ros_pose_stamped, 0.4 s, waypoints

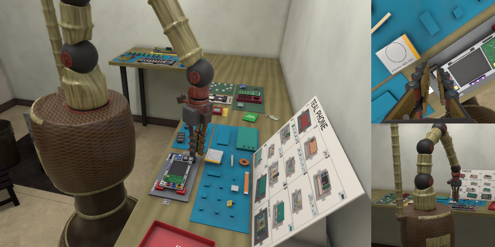R 305 -397 57, -1 1 -100, -96 -26 1, 13. Camera -65 -991 577, 42 75 -51, 88 -48 2
pose: {position: {x: 0.3048, y: -0.3973, z: 0.0566}, orientation: {x: -0.795, y: 0.606, z: 0.006, w: 0.001}}
gripper: {position: 0.0133}

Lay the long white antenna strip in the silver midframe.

pose: {position: {x: 0.3750, y: -0.4343, z: 0.0568}, orientation: {x: -0.606, y: 0.795, z: 0.001, w: 0.000}}
gripper: {position: 0.0130}
